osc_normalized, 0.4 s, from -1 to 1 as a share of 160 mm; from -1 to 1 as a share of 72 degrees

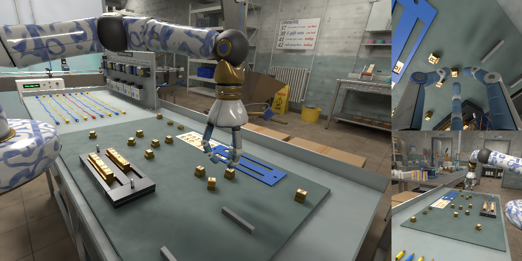R 535 -350 103, 1 -6 -100, -98 -19 1, 30, tips 0 -23 146, 20 11 147, -20 11 146. Base. Camera 178 -646 346, 61 71 -35, 77 -64 4

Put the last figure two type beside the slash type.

[0.252, -0.212, -0.001, -0.021, -0.029, -0.354, 0.59, 0.000, 0.000, 0.000, 0.000, 0.000, 0.000, 0.000, 0.000, 0.000, 0.000, 0.000, 0.000]
